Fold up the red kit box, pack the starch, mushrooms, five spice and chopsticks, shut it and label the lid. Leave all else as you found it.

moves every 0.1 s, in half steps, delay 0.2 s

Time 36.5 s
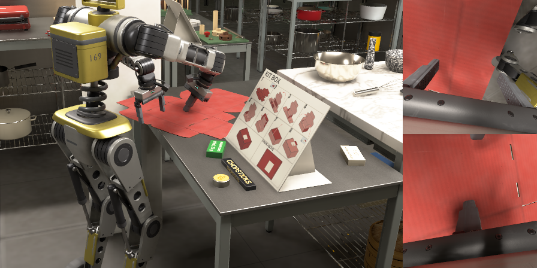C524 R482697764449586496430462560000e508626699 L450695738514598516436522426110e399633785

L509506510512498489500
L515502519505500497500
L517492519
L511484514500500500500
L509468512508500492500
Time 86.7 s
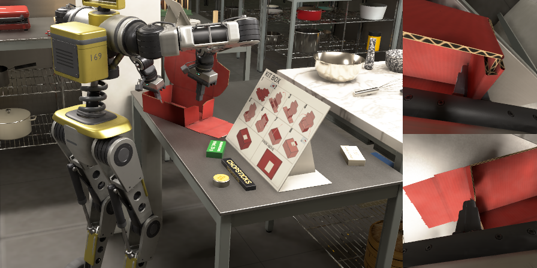C524 R503668726495598522429481568000e533589655 L454696780524594525427500569009e389604797

R586470457521522495500
R587478453520524497500
R589480452520524497500
R584482455518524498500
R555488471510516500500
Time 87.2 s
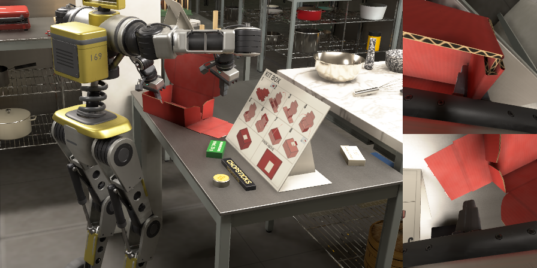C524 R527661714505591540443470576000e529592624 L454696780524594525427500569009e389604797

hold
hold
R499502502500500500500
L500502502
hold
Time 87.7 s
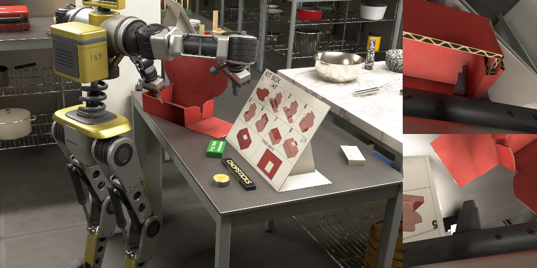C524 R531660711507590543446467578000e526594618 L454696780524594525427500569009e389604797

hold
hold
hold
R498498500
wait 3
R500500502 L499502502493500489500
R503500503 L499502504485500481500
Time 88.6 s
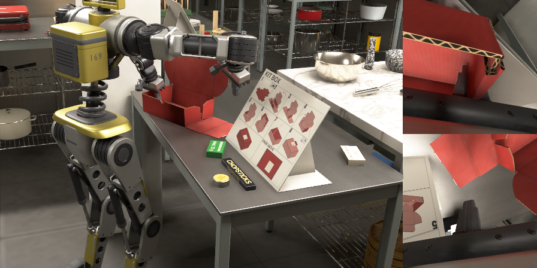C524 R531660711507590543446467578000e526594618 L454696780524594525427500568009e389604797

L499502504480500476500
L499502504480500476500
R500502500 L497502503480498476500
L497502503480498476500
L499502502480500476500e443520493
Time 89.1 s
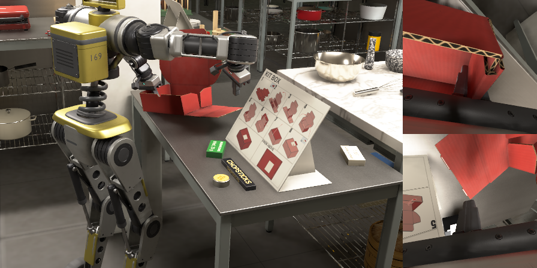C524 R531660712507590543446467578000e527594618 L453696781541591509429525566009e375606798

R495502503 L499502502482500477500
R473514525e513490528 L499502502489500486500
R451518546502500501500e521486555
R448484551500500500500e520478557 L500502502
R454446542497500497500e512472553
